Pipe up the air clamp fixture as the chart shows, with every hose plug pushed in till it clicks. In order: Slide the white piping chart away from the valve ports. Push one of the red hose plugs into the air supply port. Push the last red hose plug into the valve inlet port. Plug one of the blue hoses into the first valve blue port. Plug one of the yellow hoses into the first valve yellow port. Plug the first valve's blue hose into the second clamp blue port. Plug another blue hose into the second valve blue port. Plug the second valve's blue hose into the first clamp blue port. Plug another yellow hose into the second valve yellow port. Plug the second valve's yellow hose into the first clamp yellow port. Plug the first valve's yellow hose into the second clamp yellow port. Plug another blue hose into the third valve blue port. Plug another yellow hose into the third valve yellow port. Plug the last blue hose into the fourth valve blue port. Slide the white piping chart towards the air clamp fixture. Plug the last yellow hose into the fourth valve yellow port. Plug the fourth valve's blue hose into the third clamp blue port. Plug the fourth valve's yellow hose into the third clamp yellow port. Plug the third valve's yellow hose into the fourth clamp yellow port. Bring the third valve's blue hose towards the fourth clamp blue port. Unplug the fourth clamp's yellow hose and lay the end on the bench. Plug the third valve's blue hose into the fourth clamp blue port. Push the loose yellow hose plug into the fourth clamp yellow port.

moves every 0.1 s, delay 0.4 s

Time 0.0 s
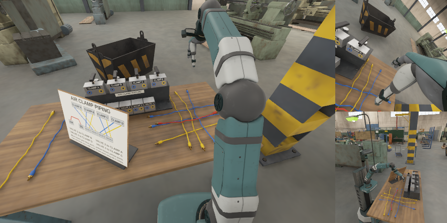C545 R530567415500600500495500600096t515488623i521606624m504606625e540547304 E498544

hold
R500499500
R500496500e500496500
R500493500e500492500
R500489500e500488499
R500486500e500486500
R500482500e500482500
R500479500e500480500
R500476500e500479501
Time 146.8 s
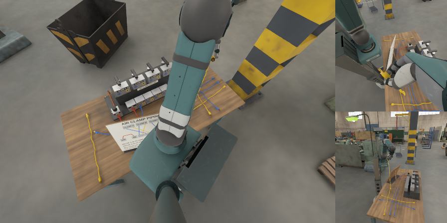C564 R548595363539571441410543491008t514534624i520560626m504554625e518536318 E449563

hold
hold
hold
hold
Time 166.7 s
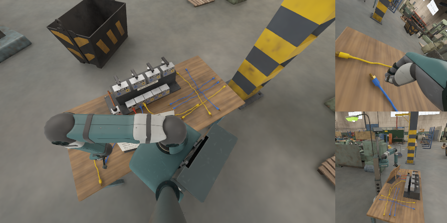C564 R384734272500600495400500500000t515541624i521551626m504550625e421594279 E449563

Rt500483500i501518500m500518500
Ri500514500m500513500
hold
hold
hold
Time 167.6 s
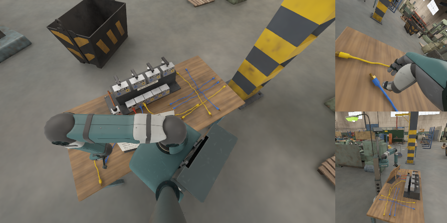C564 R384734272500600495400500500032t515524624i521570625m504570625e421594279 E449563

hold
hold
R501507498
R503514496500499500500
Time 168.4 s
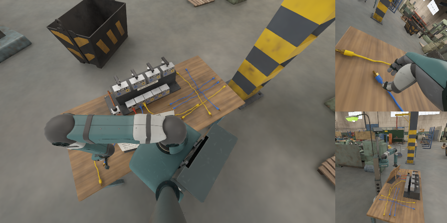C564 R388738271500600495400500499032t515523624i521570625m504570625e420597278 E449563

R500507500
R500502500
hold
Rm500502501
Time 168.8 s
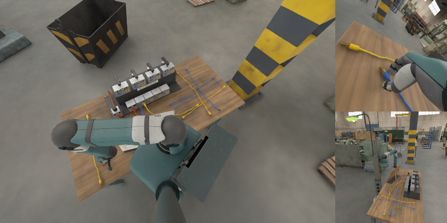C564 R388745270501600495400500498032t515523624i521570625m504570625e419604277 E449563

Rt500505501i500495500m500496501
hold
Ri500495500m500496500
Rt500506500i500495500m500495500
Rt500506500i500495500m500495500
Rt500506499i500494500m500495500
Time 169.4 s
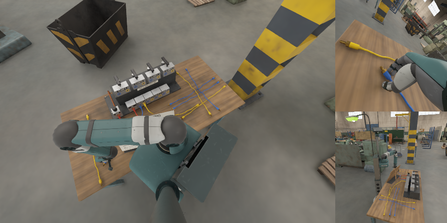C564 R388745270500600495400500498028t515525624i521568625m504568625e419605277 E449563

Rt500507499i500494500m500495500
Rt500505499i500498500m500495500
Rt500502499i500500499m500495500
Rm500495500
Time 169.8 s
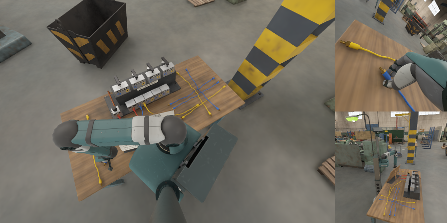C564 R388745270500600495400500498018t515530625i521562626m504562625e419604277 E449563

Rm500495500
Rm500495500
Rt501505499i500498500m500500499
Rt501515496i499492498m500498498
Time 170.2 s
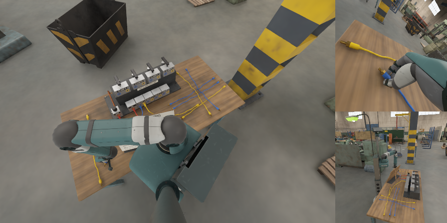C564 R388745270500600495400500498013t515531625i521561626m504556625e419604277 E449563

Rt502523492i499487495m500495497
Rt502524491i499486495m500493497
R500500499i499486495
R500491500m501493497
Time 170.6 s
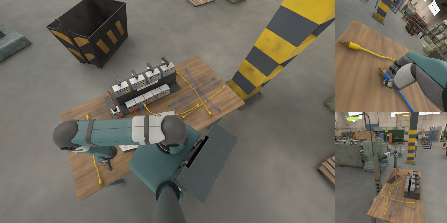C564 R388745270500600495400500498011t515531624i521561625m504554625e419605277 E449563

R499480502500501499500t503523492
R493466509498506497500i500485494m501492496
R487457518495512495500
R479455530492520491500
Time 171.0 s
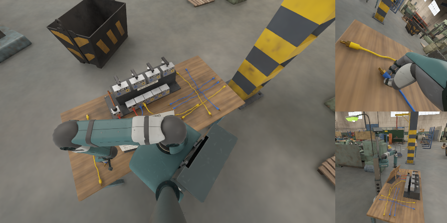C564 R388745270501600495400500498008t515534624i520560625m503554625e419603277 E449563

R473457539490526488500
R470459544489529488500
R471460547489529488500
R478462551490530488500
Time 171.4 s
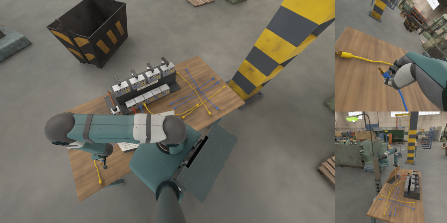C564 R385730274505599490401506510008t515534624i521560625m504554625e423587283 E449563

R488465556491530487500
R497468560491530488500
R503470562492531488500
R508472562492531489500
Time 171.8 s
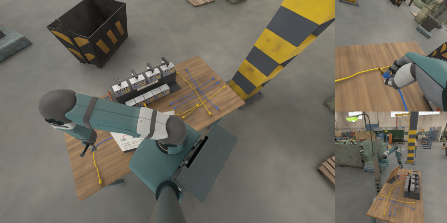C564 R373713291514595470415527546008t515534624i521560625m504554625e428575294 E449563

R512473561493530489500
R524480557494529491500
R536486553495529494500
R547492547496529496500
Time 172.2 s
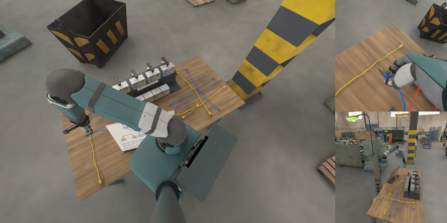C564 R372700314512587453449546573008t515534624i521560625m504554625e434569307 E449563

R551495543497528498500
R553498541498528498500
R553498541498528498500
R553500541498527499500
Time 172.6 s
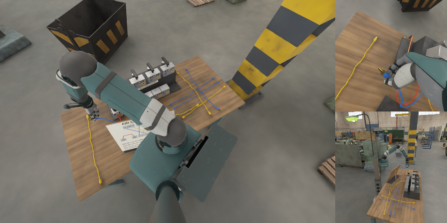C564 R382692336499582443489556582008t515534624i521560625m504555625e442565318 E449563

R553502541498526499500
R553504540499524499500
R552506540499523500500
R551508540500523500500
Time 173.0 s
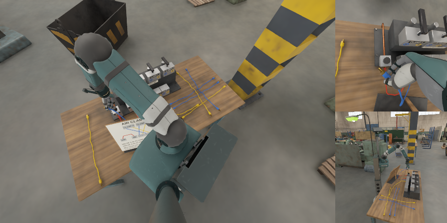C564 R403690354478581445524559577008t515534624i521560625m504555625e453560328 E449563

R551509540500522500500
R550509539500521500500
R546509538500519500500
R530516533500514500500
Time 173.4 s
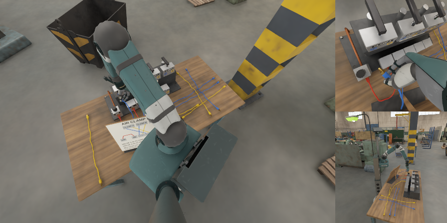C564 R423692371461580455549560564008t515534624i521560625m504555625e464559337 E449563

R513522527501508500500
R501522520
R496516513
R497509506500500500500
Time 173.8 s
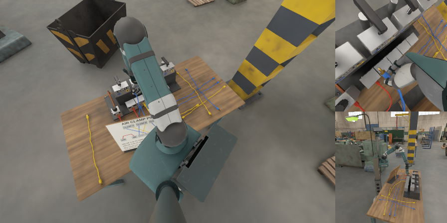C564 R442696388449580468565560546008t515534624i521560625m504555625e473563347 E449563

hold
hold
hold
hold
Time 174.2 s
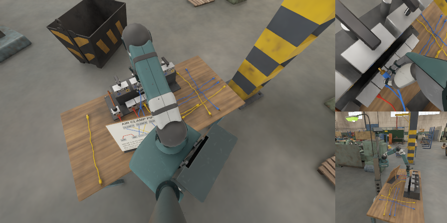C564 R443703395448580471567560543008t515534624i521560625m504555625e473570351 E449563

hold
hold
R497499503503497501500
R494499507506494502500
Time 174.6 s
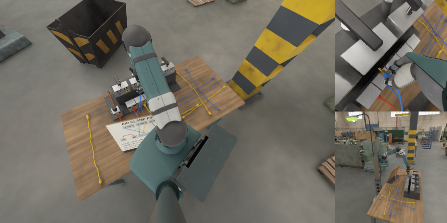C564 R442704396448580471567560543008t515534624i521560625m504555625e473571351 E449563

R493499508505495502500
R495499507
R496500507
R496500507
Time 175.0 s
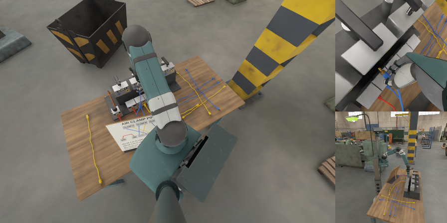C564 R442704396448580471565559547008t515534624i521560625m504555625e472570351 E449563

hold
hold
hold
hold
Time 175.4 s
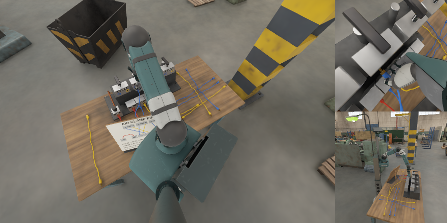C564 R439704399448580472563559551008t515534624i521560625m504555625e472572352 E449563

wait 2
R499500503501501501500
R498500505
R497499506
R496499508
R495499508
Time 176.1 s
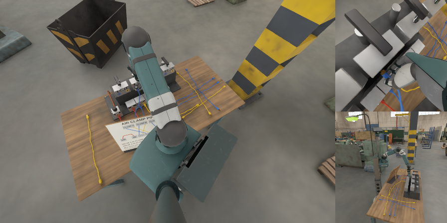C564 R439704400447580472563559550008t514534624i521560625m504555625e472572352 E449563

R495498509
R494498510
R493498511
R492497512
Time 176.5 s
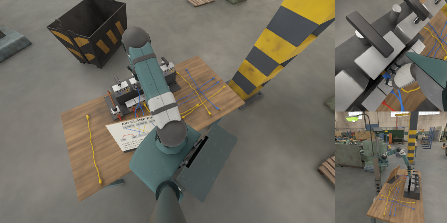C564 R438704402447580473564559550008t514534624i521560625m504555625e471573353 E449563

hold
R494497509502500501500
hold
hold
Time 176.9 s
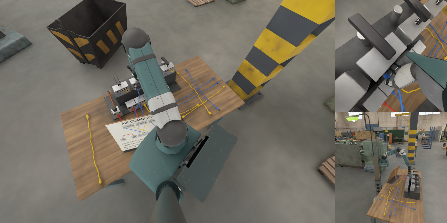C564 R437704403447580472564559550008t513534624i521560625m504555625e471574353 E449563

hold
R496498506
R498498503501500500500
R499499501500500500500
R501500499
R501500498500500500500
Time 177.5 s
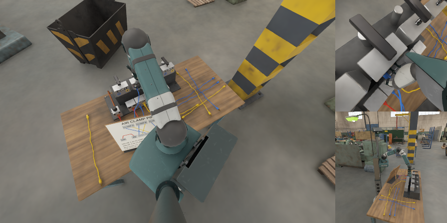C564 R437703403447580472564559550008t513534624i521560625m503555625e470574353 E449563

hold
hold
Rt503521492i499487495m501493497
Rt502510496i499495498m500501499
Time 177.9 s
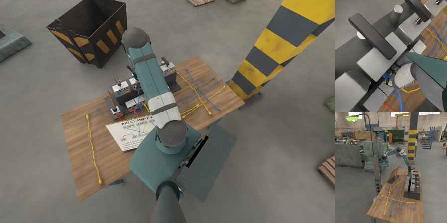C564 R438704402447580472564559550008t514534624i521560625m504555625e471573352 E449563

Rt501497499i500504500m500509500
Rt500492500i500507500m500512500
Rt500492500i500507500m500511500
Rt500493501
Rt500498500i500502500m500502500
hold
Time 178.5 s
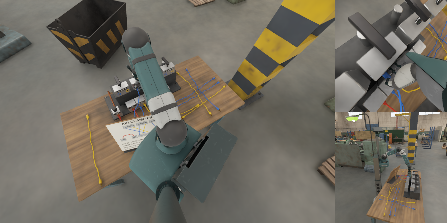C564 R438704402447580472564559550013t515533624i521562625m504560625e471573352 E449563

R503495500t500501500i500499500
R510488499500502500500
R519479493500503500500
R526471482500503500500
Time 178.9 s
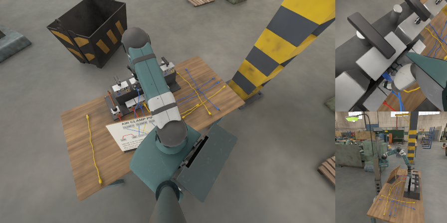C564 R438704402447580472564559550027t515526624i521568625m504568625e471573352 E449563

R529473478499495499500
R527484482497481497500
R521497490495471496500
R515506497494467496500
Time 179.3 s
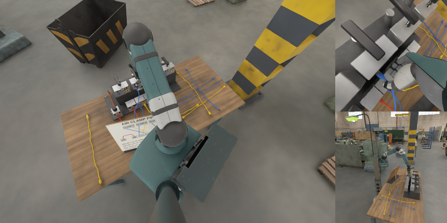C564 R445696398446580474565559548026t515526624i521567625m504568625e476564348 E449563

R512509500494466497500
R511510500494466498500
R511510500495465499500
R510510500495465500500
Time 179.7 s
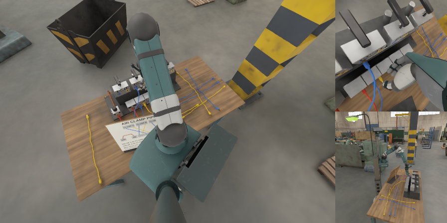C564 R455693393463581454548559565026t515526624i521567625m504568625e481561348 E449563

R510510499494466501500
R510510498494466501500
R510510498494466502500
R510510498494466503500
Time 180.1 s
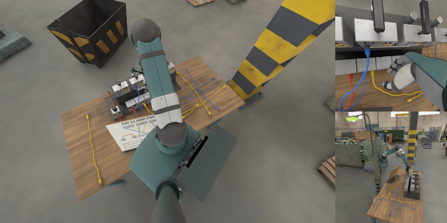C564 R461697392496576435508565575026t515526624i521567625m504568625e481567353 E449563

R510510497493466503500
R510510497493466504500
R510510497493466504500
R510510497493467505500
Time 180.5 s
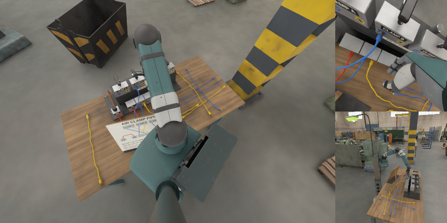C564 R467701391527570434471571564026t515526624i521567625m504568625e481573356 E449563

R510510496493467506500
R510511496492467506500
R511511496492467507500
R511511497492467508500
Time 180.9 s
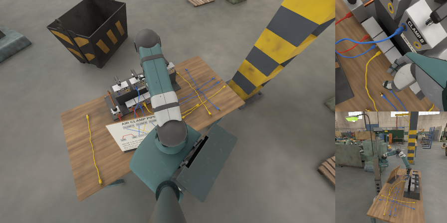C564 R471705390550567445445574539026t515526624i521567625m504568625e480579359 E449563

R511511497492467508500
R511512497491468509500
R511513496491468510500
R511513497491468511500
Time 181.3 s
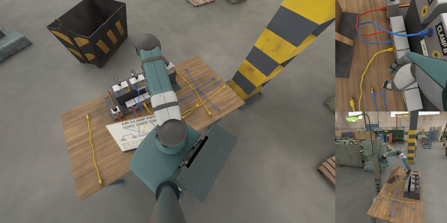C564 R476709390565567465428570500026t515526624i521567625m504568625e480584361 E449563

R512514498490468511500
R512514499490469512500
R512515499490470513500
R512515500490470514500
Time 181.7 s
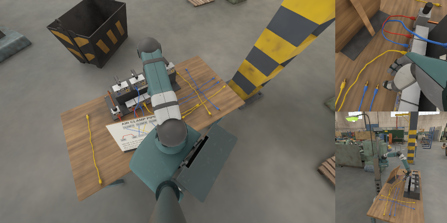C564 R481715389567574487429556457026t515526624i521567625m504568625e481589363 E449563

R512516501489471515500
R512517502489471516500
R512517503489472517500
R511516503490474517500
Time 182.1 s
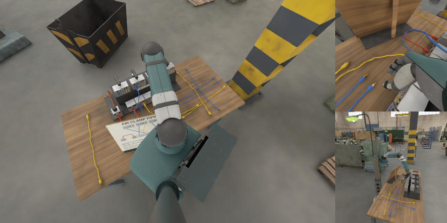C564 R487722390551586503451532419026t515526624i521567625m504568625e483595365 E449563

R510515503491477516500
R508514503492481515500
R506511503493485512500
R504508502495490509500
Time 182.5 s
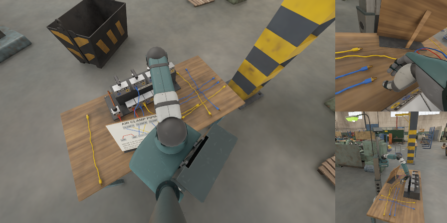C564 R491729391530595505477512403026t515526624i521567625m504568625e488604368 E449563

R502505502497494505500
hold
hold
hold
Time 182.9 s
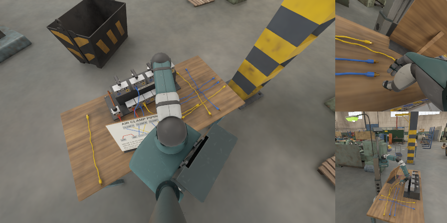C564 R493734392512599499499499400026t515526624i521567625m504568625e491611369 E449563

B498500497
B493500490
B486500478
B478501465
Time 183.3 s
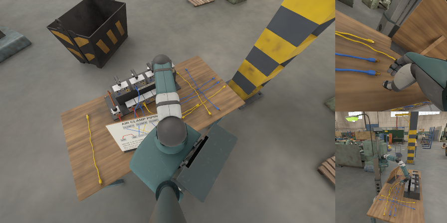C564 R493734392510599498501498400026t515526624i521567625m504568625e492613369 E449563

B471501453
R503499500 B465502443
B460502435
B454503428
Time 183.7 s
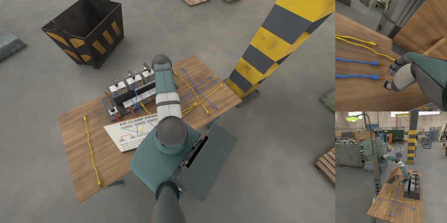C564 R494734392511599498501498400026t515526624i521567625m504568625e492613369 E449563

R501500499 B451503424
B449504420
B448504419
B448504419
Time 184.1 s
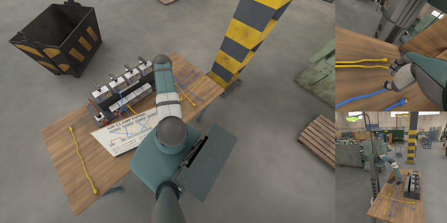C564 R494734392510599498501498400026t515526624i521567625m504568625e492612369 E449563

B450504422
B453504426
B456503433
B461503441
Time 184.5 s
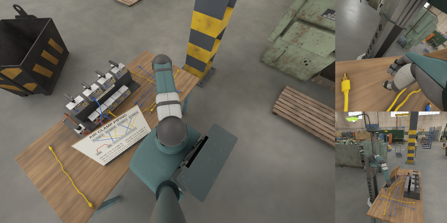C564 R494734392510599498501498400026t515526624i521567625m504568625e492613369 E449563

B467502449
B473502460
B480501472
R498500500 B489501483
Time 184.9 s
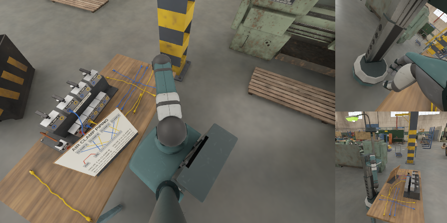C564 R494734393510599498501498400026t515526624i521567625m504568625e492613369 E449563

R497500500
B508501498
B520501499
B533501497
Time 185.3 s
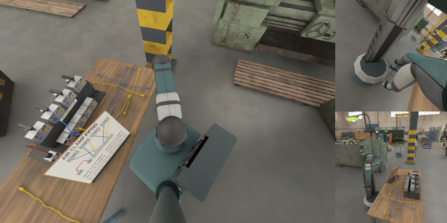C564 R493734393510599498501498400026t515526624i521567625m504568625e491612369 E449563

B544500495
B554500495
B561500496
B565500498
